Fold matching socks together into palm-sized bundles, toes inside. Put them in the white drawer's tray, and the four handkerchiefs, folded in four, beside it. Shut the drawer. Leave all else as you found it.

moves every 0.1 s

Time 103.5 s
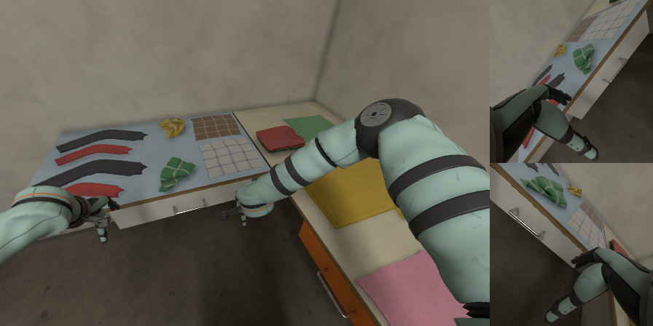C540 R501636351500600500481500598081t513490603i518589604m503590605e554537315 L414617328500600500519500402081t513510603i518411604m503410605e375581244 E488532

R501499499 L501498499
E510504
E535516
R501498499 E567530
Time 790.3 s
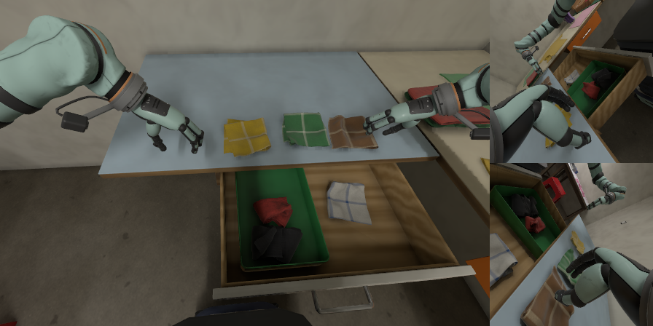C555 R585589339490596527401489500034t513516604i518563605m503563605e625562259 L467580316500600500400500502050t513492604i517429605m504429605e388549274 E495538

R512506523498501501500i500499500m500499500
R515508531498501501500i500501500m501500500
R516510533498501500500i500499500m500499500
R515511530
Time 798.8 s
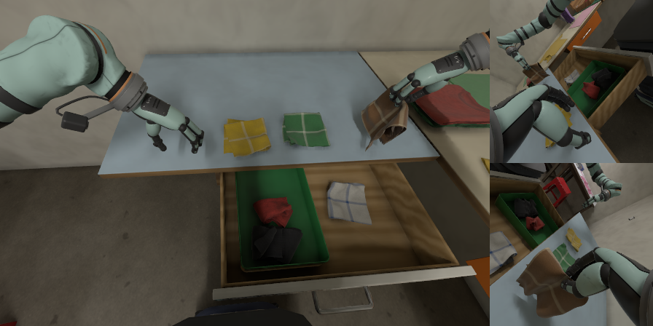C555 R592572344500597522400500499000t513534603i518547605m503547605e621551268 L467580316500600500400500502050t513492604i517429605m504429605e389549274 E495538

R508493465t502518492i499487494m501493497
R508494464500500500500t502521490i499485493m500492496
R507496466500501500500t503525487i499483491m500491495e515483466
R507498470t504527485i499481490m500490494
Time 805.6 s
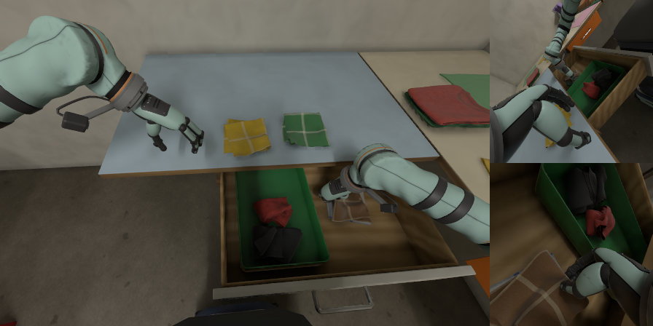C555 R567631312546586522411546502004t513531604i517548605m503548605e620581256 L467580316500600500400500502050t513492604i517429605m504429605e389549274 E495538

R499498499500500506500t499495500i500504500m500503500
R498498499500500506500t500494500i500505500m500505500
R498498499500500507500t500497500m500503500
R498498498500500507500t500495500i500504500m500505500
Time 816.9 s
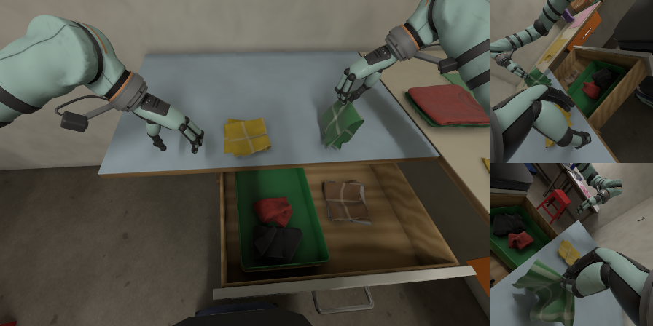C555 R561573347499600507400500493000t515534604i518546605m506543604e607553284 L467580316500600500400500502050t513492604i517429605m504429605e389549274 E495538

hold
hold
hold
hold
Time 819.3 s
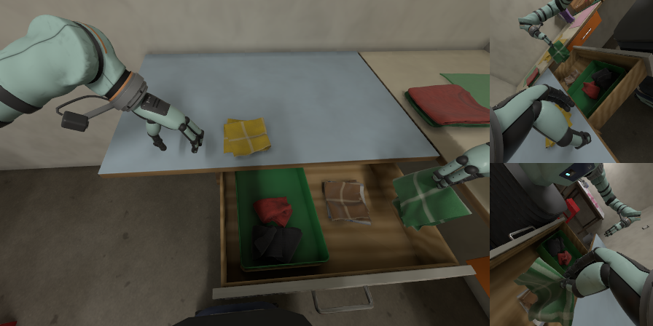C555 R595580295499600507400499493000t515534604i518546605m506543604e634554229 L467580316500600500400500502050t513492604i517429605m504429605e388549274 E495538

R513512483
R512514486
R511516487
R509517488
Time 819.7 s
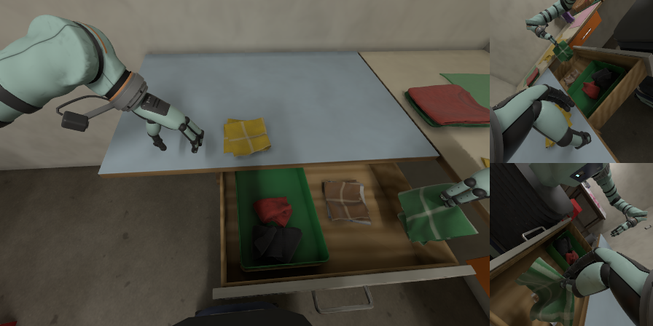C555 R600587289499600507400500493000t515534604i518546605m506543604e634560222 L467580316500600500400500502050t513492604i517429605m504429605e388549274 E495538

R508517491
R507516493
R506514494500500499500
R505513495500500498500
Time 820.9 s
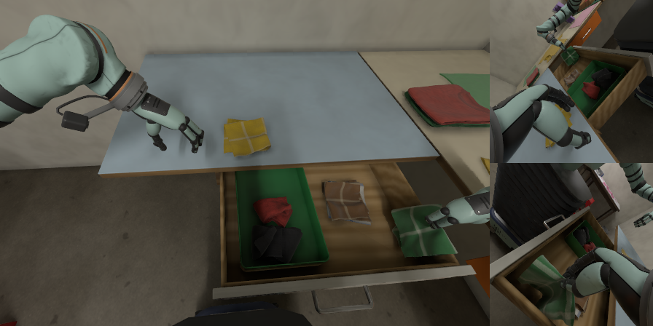C555 R605605285512599508401512493000t515534604i518546605m506543604e631571216 L467580316500600500400500502050t513492604i517429605m504429605e389549275 E495538

R494509498500500492500
R492508498501500492500
R487507498501500493500e498508504
R483506498501500494500
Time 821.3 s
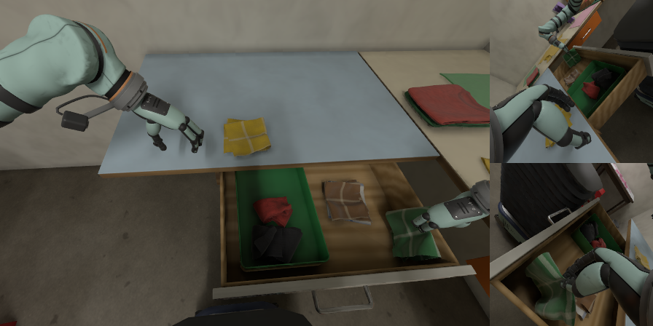C555 R601610285523597508403524493000t515534604i518546605m506543604e630573216 L467580316500600500400500502050t513492604i517429605m504429605e389549275 E495538

R482506498501500494500
R482506497501500494500
R483505497501500495500
R483505498501500496500
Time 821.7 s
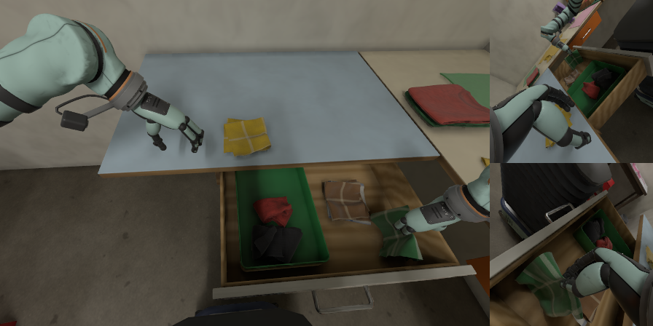C555 R594613284531594509406532493000t515534604i518546605m506543604e630574219 L467580316500600500400500502050t513492604i517429605m504429605e389549274 E495538

R483505498500500496500
R483506498500500496500
R484507497501500496500e497507510
R484508497501500496500
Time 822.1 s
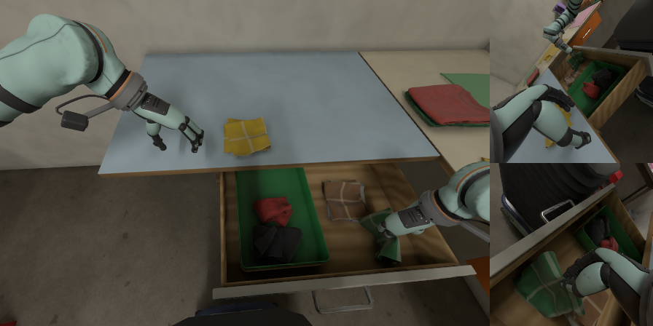C555 R587616284538592510408539494000t515534604i518546605m506543604e630575223 L467580316500600500400500502050t513492604i517429605m504429605e389549274 E495538

R484509497500500496500
R485509498500500496500
R486509498501500496500
R486510498501500497500
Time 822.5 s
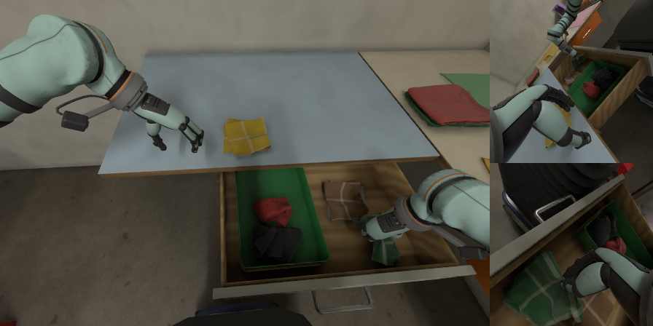C555 R580621283544589510411545494000t515534604i518546605m506543604e629577228 L467580316500600500400500502050t513492604i517429605m504429605e389549274 E495538

R487510498500500498500
R488510498500500498500
R488510498501500498500e492514508
R489510498501500498500e492515507
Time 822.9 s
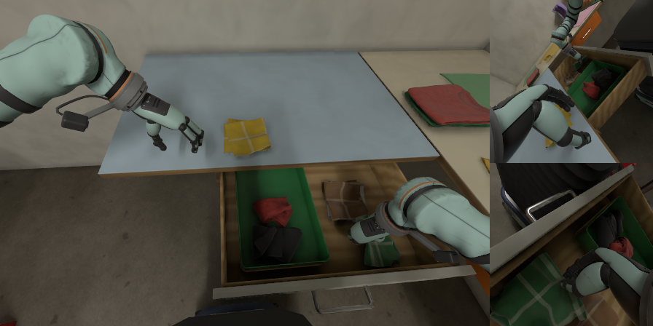C555 R575627283547588510412548494000t515534604i518546605m506543604e627581232 L467580316500600500400500502050t513492604i517429605m504429605e389549274 E495538

R490510498500500498500e492513507
R491510498500500498500
R492510498500500498500
R493510498500500498500
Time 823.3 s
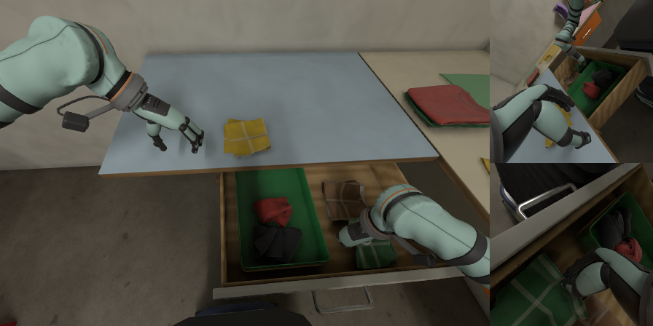C555 R572632283550586510414551494000t515534604i518546605m506543604e624587234 L467580316500600500400500502050t513492604i517429605m504429605e389549275 E495538

R494508499501500498500
R495506499501500498500
hold
hold
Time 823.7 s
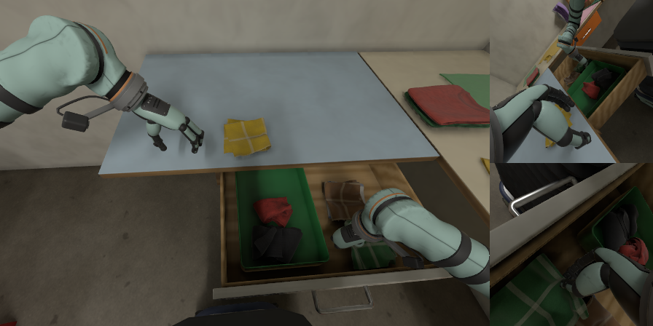C555 R570635283552585511415553494000t515534604i518546605m506543604e622589235 L467580316500600500400500502050t513492604i517429605m504429605e389549274 E495538

hold
R500499499
R500499499500500501500t502528485i498479490m498492496
R500498499500500502500t500518492i498487494m498496497
R500498500500500504500t498502499i499499499m499504500
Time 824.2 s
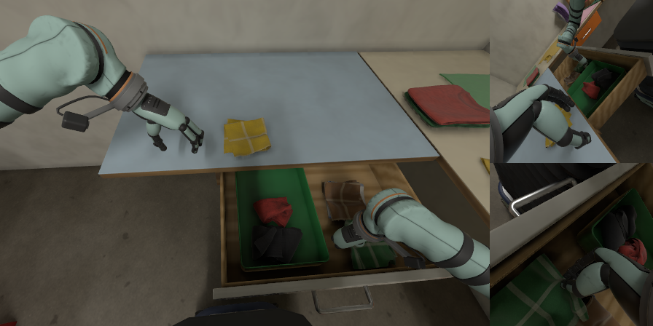C555 R570635283550586510414551494000t514534604i516546606m503542604e622589235 L467580316500600500400500502050t513492604i517429605m504429605e389549274 E495538

R500498500500500505500t499495501i501504500m500508502
R499498499499500505500t499494501i502504500m500508502
R499498499500500506500t499491501i502506500m500509501
R499498499500500506500t500494500i500505500m500505500
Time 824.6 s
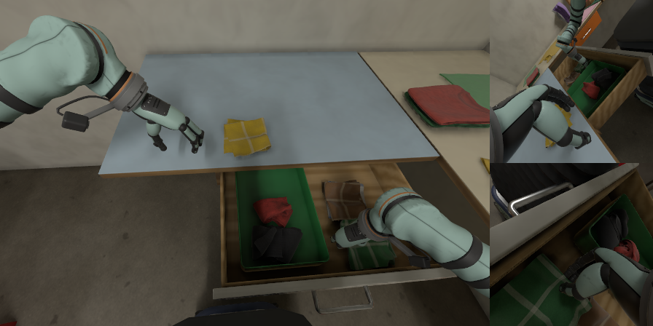C555 R569634283542590510410543494011t512528605i518551605m504552605e622589231 L467580316500600500400500502050t513492604i517429605m504429605e389549274 E495538

R498498499499500507500t500496500i500504500m500504500
R498498499499500507500t500497500i500503500m500502500
R498498499500500507500t500497500i500503500m500503500e497506492
R498498499500500507500t500495500i500504500m500504500
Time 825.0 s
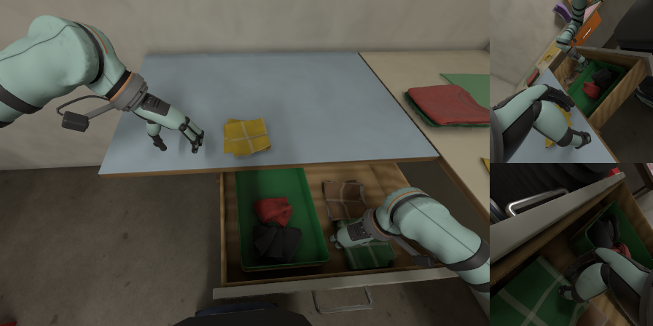C555 R568634283532594509406533494019t512524604i518555605m504555605e622591228 L467580316500600500400500502050t513492604i517429605m504429605e389549274 E495538

R498497499500500507500i500504500
R498497499500500507500m500503500
R497498498499500508500t500498500i500502500
R496497499499500508500
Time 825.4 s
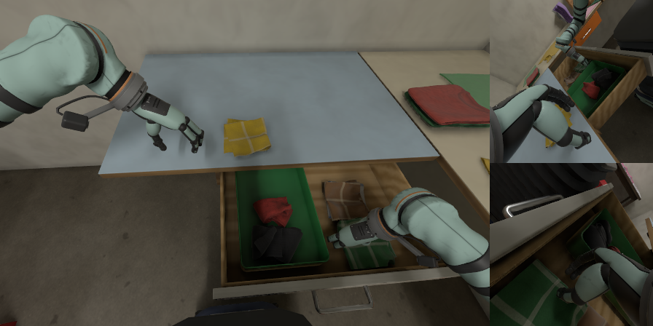C555 R567634282521597508403521493026t512520604i518558605m504559605e621592224 L467580316500600500400500502050t513492604i517429605m504429605e389549275 E495538

R496496499499500508500i500501500
R497495499500500509500i500501500m500501500
R498494499500500508500
R499491498500500507500
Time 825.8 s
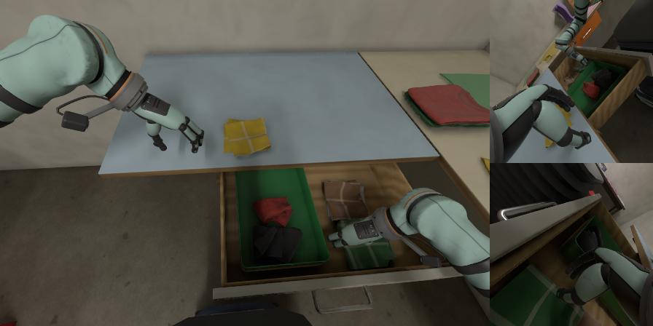C555 R565632282509599508401509493027t512520604i518559605m504560605e621593221 L467580316500600500400500502050t513492604i517429605m504429605e389549275 E495538

R500486498500500506500e501499498
R500481498499500505500e503495501
R501478499499500504500e506491504
R501475500500500504500
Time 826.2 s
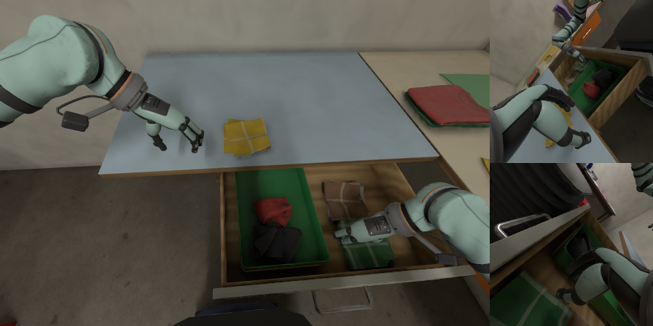C555 R565624282501600507400501493028t512520604i518560605m504560605e622590220 L467580316500600500400500502050t513492604i517429605m504429605e389549275 E495538

R500474501500500504500
R498472504500500503500
R497469508500500502500
R496469511500500502500
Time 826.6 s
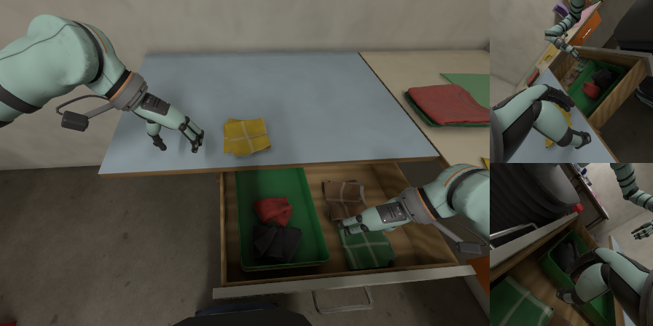C555 R564611285497600507400497493028t512520604i518560605m504560605e626583225 L467580316500600500400500502050t513492604i517429605m504429605e389549275 E495538

R494470513499500502500e504487525
R493473515499500502500
R491476516500500502500
R488478517500500502500
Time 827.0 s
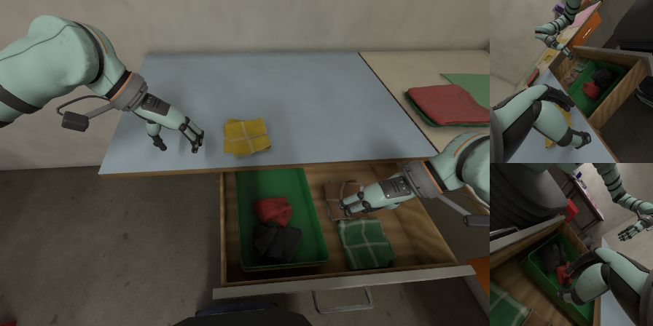C555 R561600292494600506400495493028t512520604i518560605m504560605e628577236 L467580316500600500400500502050t513492604i517429605m504429605e389549274 E495538

R484479520
R481480523500500501500
R478481525500500502500
R476484526
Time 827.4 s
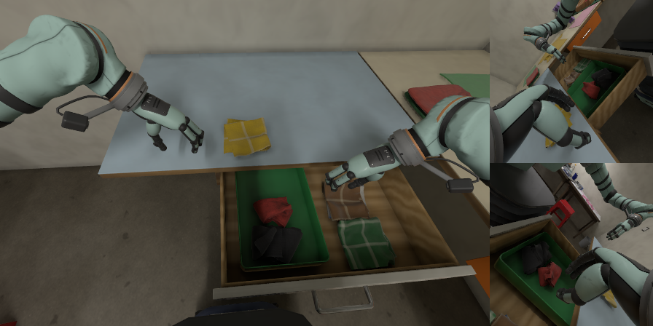C555 R552592303492600505401493493028t512520604i518560605m504560605e625572251 L467580316500600500400500502050t513492604i517429605m504429605e389549274 E495538

R476486526500500501500e480503538
R476489526500500501500t500499500
R477494525
R478497526501500502500t500498500i500502500m500501500
